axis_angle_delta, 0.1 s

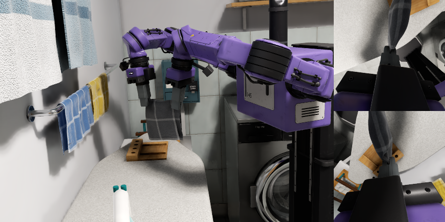R 507 -90 343, -6 9 -99, 80 61 1, 4. L 429 12 343, 13 -16 -98, -80 -60 -1, 3. Base. Camera 802 1156 612, -28 -93 -23, -95 30 -7

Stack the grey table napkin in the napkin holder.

right position: -1.0 -2.1 0.1; rotation: -0.06 0.10 -0.99 4.6; gripper: 0.6
left position: -0.2 -1.5 0.0; rotation: -0.12 0.00 -0.99 4.5; gripper: 0.6
base: 0.0 0.0 0.0
